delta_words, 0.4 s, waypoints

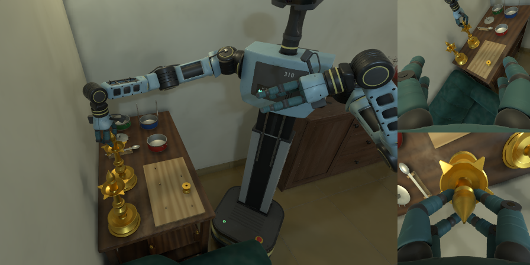R -366 610 740, 0 100 0, -1 0 -100, 23, tips 19 -19 130, 19 20 131, -19 5 126, -19 -7 126. L 195 296 531, -81 53 26, 51 42 75, 112, tips 19 66 131, 19 -66 131, -19 -66 131, -19 66 131. Base. Camera 867, 1 60 80, 100 -2 0

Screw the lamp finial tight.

R right 10 away 16 cw 59 close 15t500513495i500477491m500494497r500507497 L right 0 tipaway 0 B500500500
